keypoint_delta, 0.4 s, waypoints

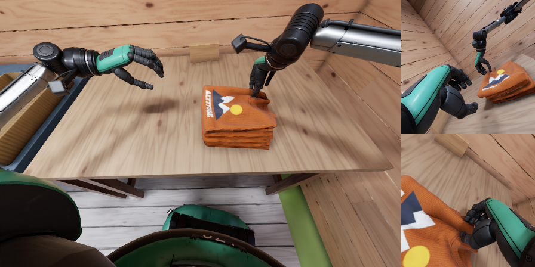R 173 313 379, -1 100 -7, 14 7 99, 25, tips 15 28 124, 21 68 125, 4 70 125, -12 70 122, -28 71 109. L -148 240 351, 65 75 14, -73 67 -14, 41, tips 15 -19 124, 21 -75 125, 4 -75 126, -13 -75 122, -27 -77 109. Base. Head 11 46. Camera 1219, -3 84 55, 100 4 0

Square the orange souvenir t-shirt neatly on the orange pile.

R500511500499499496501500505t500496501i500501501m500500500r500500500l500500500 L501500500496503499503497500t500500500i500500500m500500500r500501500l500500500 B500500500
